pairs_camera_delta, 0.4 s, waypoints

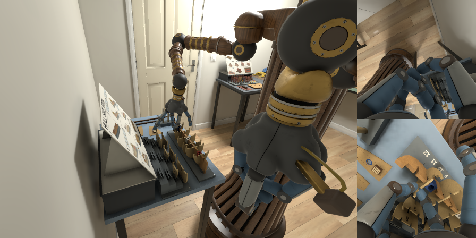R -29 43 1051, -13 88 46, 40 47 -78, 0, tips 0 -9 178, 115 0 177, 0 10 178, -121 0 175. L 150 153 329, -3 87 49, -73 31 -61, 3, tips 0 15 165, -25 0 113, -1 -7 177, 15 0 151. Base. Camera 645, 4 -87 -49

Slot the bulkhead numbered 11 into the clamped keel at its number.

R: position x=+0 y=+2 z=+1 grip=+1 thumb thumb_x=+0 thumb_y=+14 thumb_z=-9 index index_x=+0 index_y=+0 index_z=+0 middle middle_x=+0 middle_y=-21 middle_z=-14 ring ring_x=+0 ring_y=+0 ring_z=+0 | L: position x=+0 y=+0 z=+0 grip=+1 thumb thumb_x=+0 thumb_y=+1 thumb_z=+1 index index_x=-1 index_y=+0 index_z=+0 middle middle_x=+0 middle_y=-1 middle_z=-1 ring ring_x=+2 ring_y=+0 ring_z=-2 | base forward=+0 left=+0 turn_left=+0.0
